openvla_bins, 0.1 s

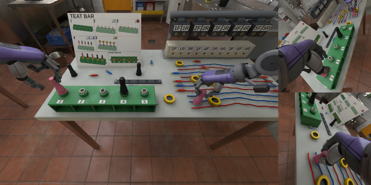R 281 5 479, 0 65 76, -79 -46 40, 19, tips 15 28 125, 23 62 125, 7 61 125, -10 40 65. L -289 -34 345, 0 64 77, -65 58 -49, 32, tips 15 -23 125, 23 -70 125, 6 -71 125, -10 -40 66. Base. Head 0 50. Camera 1245, 0 -64 -77

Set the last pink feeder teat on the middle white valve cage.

114 121 121 128 127 126 43 128 128 128 128 128 128 128 128 128 128 128 128 128 128 128 128 128 128 85 128 128 128 128 128 128 128 128 128 128 128 128 128 128 128 128 128
